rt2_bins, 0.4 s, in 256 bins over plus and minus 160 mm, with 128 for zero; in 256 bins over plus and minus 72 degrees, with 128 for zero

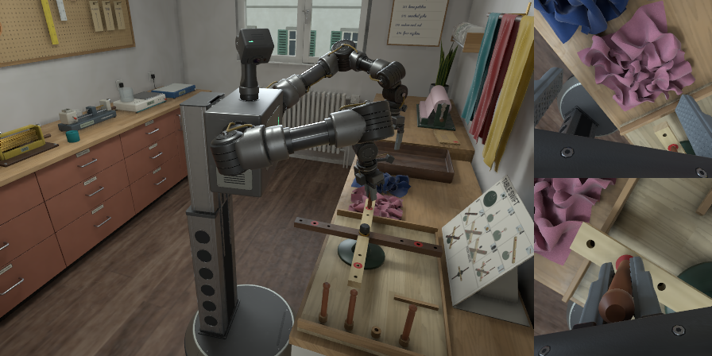R 492 75 156, 24 17 -96, 59 -81 0, 16. L 551 350 272, 0 0 -100, 61 -79 0, 110. Base. Camera 353 -1089 789, -19 87 -45, 98 22 0

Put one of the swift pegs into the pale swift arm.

0 128 128 125 128 128 128 255 128 128 128 128 128 128 0 128 128 128
